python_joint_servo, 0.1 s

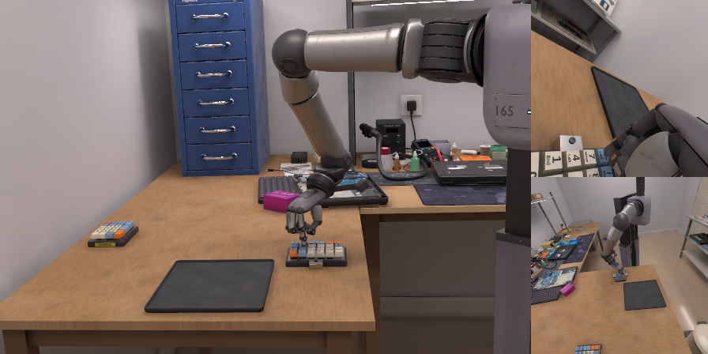R joints 103 61 -47 107 -73 85 11, 162 -439 49, 21 10 -97, 98 -5 21, 0, tips 18 37 67, 15 41 105, 5 37 63, -9 34 55. Torso joints 809. Base. Camera 1040 461 464, -64 -74 -21, -75 66 -5
arm.servo_j([1.803, 1.056, -0.816, 1.876, -1.281, 1.489, 0.187])
arm.gripper.move(0.000)
arm.move_thumb(0.018, 0.037, 0.067)
arm.move_index(0.015, 0.041, 0.105)
arm.move_middle(0.005, 0.037, 0.063)
arm.move_ring(-0.009, 0.034, 0.055)
torso.move(0.809)
base.move(0.000, 0.000, 0.000)

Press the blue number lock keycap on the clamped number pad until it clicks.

arm.servo_j([1.798, 1.064, -0.801, 1.862, -1.281, 1.476, 0.190])
arm.move_index(0.014, 0.041, 0.105)
arm.move_middle(0.005, 0.036, 0.063)
arm.move_ring(-0.009, 0.034, 0.056)
